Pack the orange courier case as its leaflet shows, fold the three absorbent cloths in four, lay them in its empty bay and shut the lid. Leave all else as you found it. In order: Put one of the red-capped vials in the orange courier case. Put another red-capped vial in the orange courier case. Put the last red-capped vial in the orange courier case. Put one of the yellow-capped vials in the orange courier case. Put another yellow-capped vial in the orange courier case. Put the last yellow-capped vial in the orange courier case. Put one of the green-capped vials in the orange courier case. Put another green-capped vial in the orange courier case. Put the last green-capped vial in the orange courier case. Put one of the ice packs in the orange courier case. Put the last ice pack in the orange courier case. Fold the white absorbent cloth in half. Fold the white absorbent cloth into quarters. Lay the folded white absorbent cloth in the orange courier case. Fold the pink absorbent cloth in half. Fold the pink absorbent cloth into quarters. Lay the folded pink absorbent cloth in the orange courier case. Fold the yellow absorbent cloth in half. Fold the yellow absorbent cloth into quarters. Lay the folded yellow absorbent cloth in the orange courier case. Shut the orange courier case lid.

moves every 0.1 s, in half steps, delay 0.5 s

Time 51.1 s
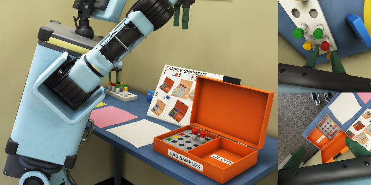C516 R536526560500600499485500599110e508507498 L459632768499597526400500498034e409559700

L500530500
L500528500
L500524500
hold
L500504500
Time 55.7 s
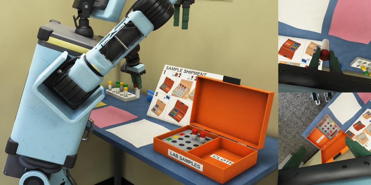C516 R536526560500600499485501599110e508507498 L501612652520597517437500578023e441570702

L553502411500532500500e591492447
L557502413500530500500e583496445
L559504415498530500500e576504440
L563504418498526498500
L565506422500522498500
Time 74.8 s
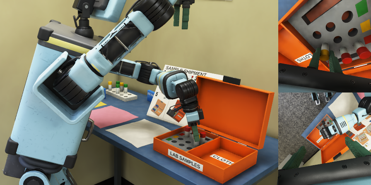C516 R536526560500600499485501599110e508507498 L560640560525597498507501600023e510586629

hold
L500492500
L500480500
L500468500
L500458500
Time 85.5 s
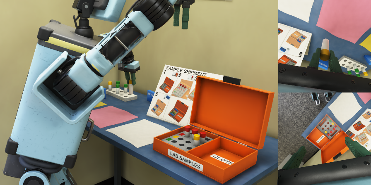C516 R536526560500600499485501599110e508507498 L494612666518596520425500566023e423563702

L553500409500530500500
L551500409500530500500
L551502411500532500500
L553502411498532500500
L553502409498528500500
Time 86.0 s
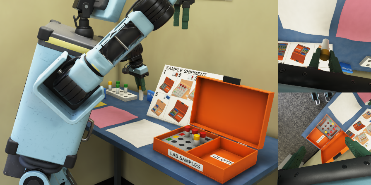C516 R536526560500600499485501599110e509507498 L506612643522596514446500584023e456571698

L553502411500526500500e580502435
L555500411500524500500e572496432
L555500413498518500500
L555500413498516500500
L557502415500516500500
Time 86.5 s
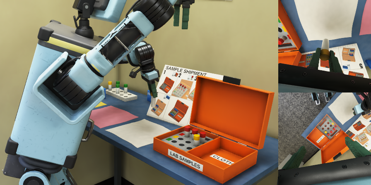C516 R536526560500600499485501599110e508507498 L521613618525597507472500596023e483576683

L559500415500514498500
L559502415498514498500
L555506419498516500500
L548512427500516500500e528494432
L539524444500512500500e517500447
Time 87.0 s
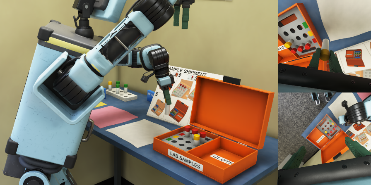C516 R536526560500600499485501599110e508507498 L536613593525597502492500600023e501576662

L526538465e508514468
L515550485
L506556496
L502548498498500498500
L500542500
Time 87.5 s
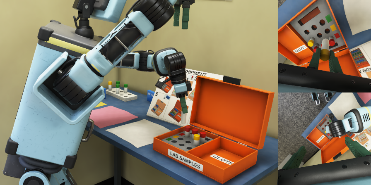C516 R536526560500600499485501599110e508507498 L550615571525597499506500600023e509575641

L500528500
L500510502
hold
hold
hold
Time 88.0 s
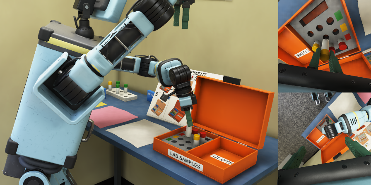C516 R536526560500600499485501599110e508507498 L553629567525597498507500600023e509582639

L500502498
L502504498
L502508500
L500508500
L500506500
L500506500
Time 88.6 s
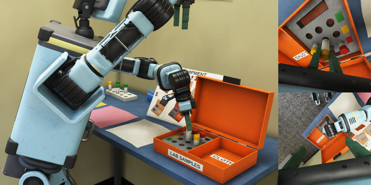C516 R536526560500600499485501599110e508507498 L553631568525597498507500600023e509583640

L500506500
L500506500
L500508500
L500508500
hold
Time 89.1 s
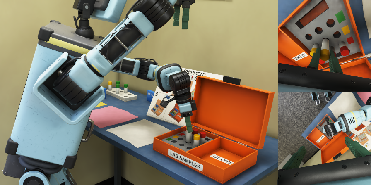C516 R536526560500600499485501599110e508507498 L553633567525597498507500600023e508584639

hold
hold
L498508500
L500516500
L500518500
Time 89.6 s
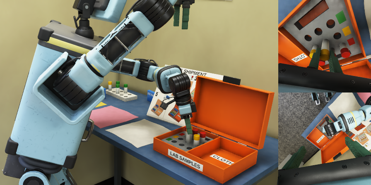C516 R536526560500600499485501599110e508507498 L553635567525597498507500600023e508585639

L500518500
L500518500
L500514500
L500508500
hold
hold
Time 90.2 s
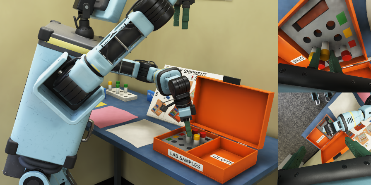C516 R536526560500600499485501599110e508507498 L553639567525597498507500600023e508587639

L500502500500500502510
L500502500500500502508
L500502500500500500500
hold
L500492500
L500480500e504482502
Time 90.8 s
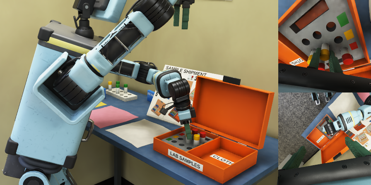C516 R536526560500600499485501599110e508507498 L553640567525597498507500600023e507588639

L500468500
L500460500
L500460500
L500466500
L500478500
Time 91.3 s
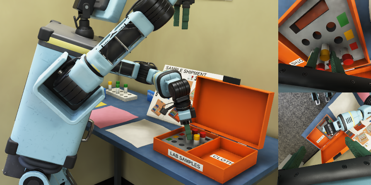C516 R536526560500600499485501599110e508507498 L553639567525597498507501600031e508587639

hold
hold
hold
L491496514500498500500
L480492529500496500500
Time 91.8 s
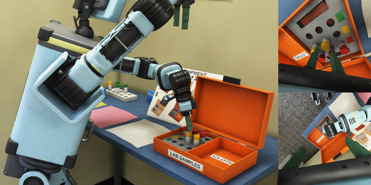C516 R536526560500600499485501599110e508507498 L553630567525597498507501600031e509582639

L467488548500492500500
L456484564500488500500
L449480575500486500500e472490572
L445478581502486500500
L445478583502484500500
